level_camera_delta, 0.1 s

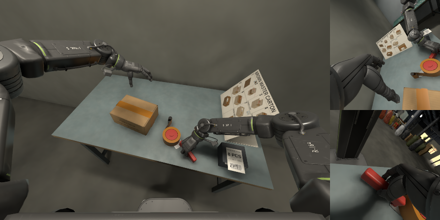R 127 676 258, 0 100 0, -85 0 -53, 16, tips 14 23 104, 22 51 105, 3 51 105, -8 36 47, -18 35 43. L -117 370 485, 20 98 4, -95 21 -21, 81, tips 13 10 103, 17 -89 104, 3 -90 106, -11 -90 102, -23 -88 85. Base. Head 0 50. Camera 706, 0 77 64, 100 0 0

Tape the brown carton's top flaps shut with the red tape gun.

R509500485500500500485t505539479i494480490m501482489r500499500l500500500 L500500500500500500500i500501500m500500500r500499500l500500500 B500500500
